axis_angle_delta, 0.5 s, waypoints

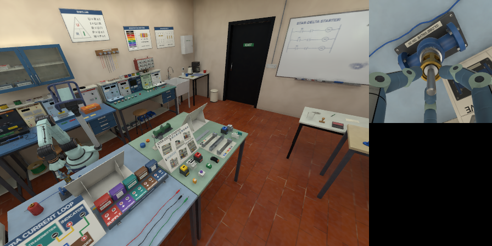R 429 133 1032, 1 0 -100, 50 87 0, 28, tips 0 -22 146, 19 11 146, -19 11 146. Base. Camera 1438 863 1894, -83 22 -52, 29 95 -7

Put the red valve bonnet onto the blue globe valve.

position: 2.0 -3.0 5.0; rotation: -0.31 0.95 -0.09 0.6; gripper: 7.0; thumb: 0.0 -2.3 0.0; index: 1.9 1.1 0.0; middle: -1.9 1.1 0.0
base: 0.0 0.0 0.0
